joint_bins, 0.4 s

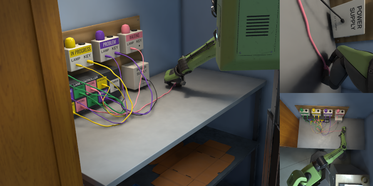R joints -19 58 53 -20 35, 255 -771 823, -24 -62 -75, 93 -36 0, 3, tips 18 33 107, 18 58 108, 6 43 65, -10 41 57. Torso joints 780. Base. Camera 250 973 1455, 11 -93 -36, -99 -9 -6

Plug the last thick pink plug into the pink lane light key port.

111 139 144 120 147 0 128 128 128 128 128 128 128 128 127 128 129 127 128 128 128 128
